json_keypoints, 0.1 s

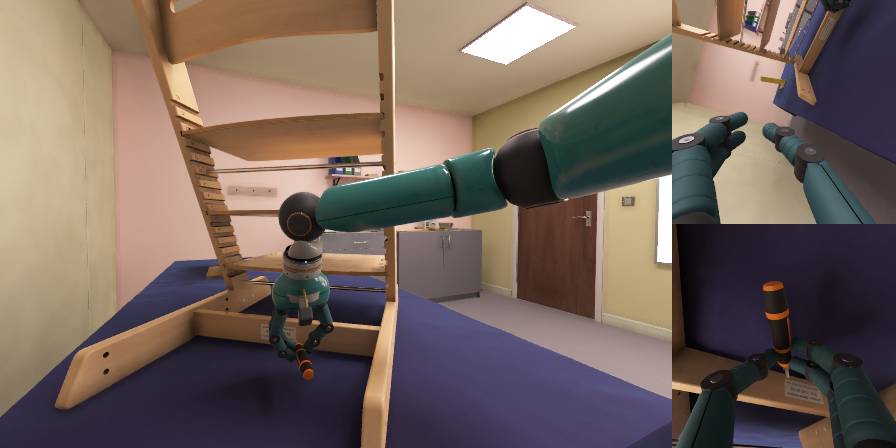R 609 -246 61, 29 -10 -95, 31 95 -1, 10, tips 0 -14 144, 12 14 147, -12 12 146. L 438 208 181, 89 -43 -11, -23 -23 -94, 18, tips 0 -15 144, 12 -47 147, -12 -51 147. Base. Head -32 1. Camera 178 -48 284, 85 -53 -3, -53 -85 0
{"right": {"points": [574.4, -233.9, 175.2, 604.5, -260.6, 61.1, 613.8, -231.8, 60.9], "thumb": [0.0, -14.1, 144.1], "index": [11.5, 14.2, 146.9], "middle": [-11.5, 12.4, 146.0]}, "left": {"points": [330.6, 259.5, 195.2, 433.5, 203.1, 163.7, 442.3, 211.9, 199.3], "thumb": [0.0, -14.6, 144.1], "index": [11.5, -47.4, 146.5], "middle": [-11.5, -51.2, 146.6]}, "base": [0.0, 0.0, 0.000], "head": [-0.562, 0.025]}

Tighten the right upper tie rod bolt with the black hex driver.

{"right": {"points": [574.0, -234.0, 152.4, 604.1, -253.8, 37.5, 610.2, -234.8, 37.6], "thumb": [0.0, 15.7, 126.2], "index": [11.5, -14.1, 132.6], "middle": [-11.5, -13.1, 133.4]}, "left": {"points": [330.8, 259.4, 195.3, 433.8, 203.1, 164.0, 442.5, 211.8, 199.4], "index": [11.5, -46.8, 146.5], "middle": [-11.5, -51.8, 146.2]}, "base": [0.0, -0.1, 0.000], "head": [-0.560, 0.025]}
